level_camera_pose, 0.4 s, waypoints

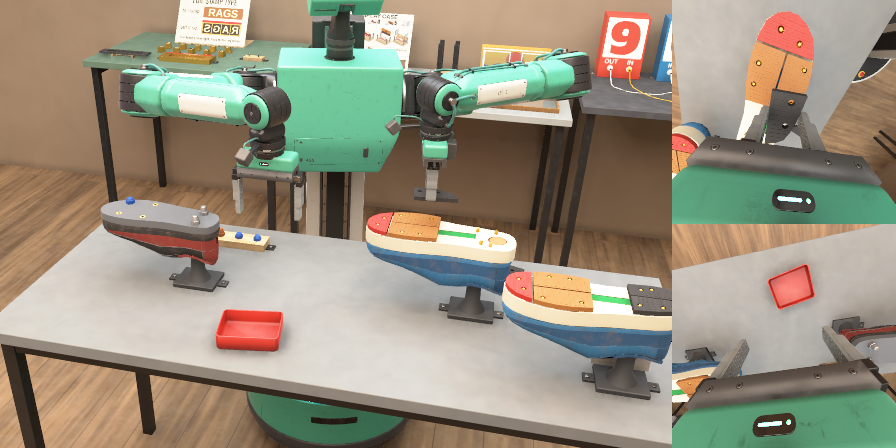R -121 624 1287, 0 100 -1, -98 0 22, 110. L 215 630 1412, 0 100 1, 8 -1 100, 44. Base. Camera 907, 1 45 89, 100 -2 0
R470656572500600499402500522110 L554657603500600501508499600044 B500500500

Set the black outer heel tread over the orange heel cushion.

R470656572499600499402500522110 L580661596500600501520499598038
